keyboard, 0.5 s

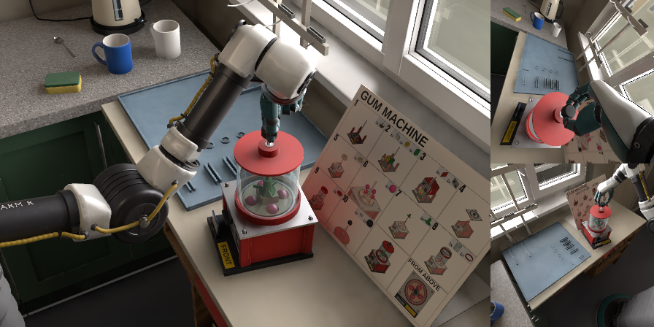R 49 670 858, -2 100 0, 3 0 100, 22, tips 15 26 124, 24 64 125, 6 62 125, -10 43 56, -22 42 51. Base. Camera 969, 0 66 75, 100 0 0

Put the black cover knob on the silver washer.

> f8 x15
